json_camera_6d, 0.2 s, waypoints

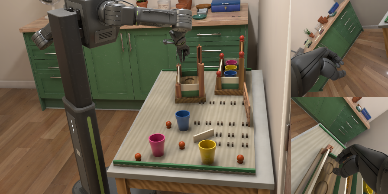R 214 -216 2124, 12 94 32, 32 -34 88, 18, tips 12 24 105, 20 54 105, 6 55 105, -8 34 55, -18 33 50. L -337 -356 2389, 8 89 44, -53 41 -74, 16, tips 12 -25 105, 20 -53 106, 5 -54 105, -8 -34 56, -18 -33 50. Base. Camera 910, -10 -90 -43
{"right": {"position": [0.214, -0.216, 2.124], "rotation": [-0.941, 0.005, 0.339, 0.316, -0.344, 0.884], "gripper": 0.018, "thumb": [0.012, 0.024, 0.105], "index": [0.020, 0.054, 0.105], "middle": [0.006, 0.055, 0.105], "ring": [-0.008, 0.034, 0.055], "little": [-0.018, 0.033, 0.050]}, "left": {"position": [-0.337, -0.356, 2.389], "rotation": [0.847, 0.174, -0.503, -0.526, 0.415, -0.742], "gripper": 0.016, "thumb": [0.012, -0.025, 0.105], "index": [0.020, -0.053, 0.106], "middle": [0.005, -0.054, 0.105], "ring": [-0.008, -0.034, 0.056], "little": [-0.018, -0.033, 0.050]}, "base": [0.000, 0.000, 0.000]}

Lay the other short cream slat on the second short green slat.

{"right": {"position": [0.200, -0.208, 2.069], "rotation": [-0.857, -0.084, 0.508, 0.505, -0.332, 0.797], "gripper": 0.018, "thumb": [0.013, 0.024, 0.104], "index": [0.020, 0.054, 0.105], "middle": [0.006, 0.055, 0.105], "ring": [-0.008, 0.034, 0.055], "little": [-0.018, 0.033, 0.050]}, "left": {"position": [-0.336, -0.357, 2.389], "rotation": [0.847, 0.176, -0.502, -0.526, 0.416, -0.742], "gripper": 0.015, "thumb": [0.012, -0.025, 0.105], "index": [0.020, -0.053, 0.106], "middle": [0.004, -0.054, 0.105], "ring": [-0.008, -0.034, 0.055], "little": [-0.018, -0.033, 0.050]}, "base": [0.000, 0.000, 0.000]}
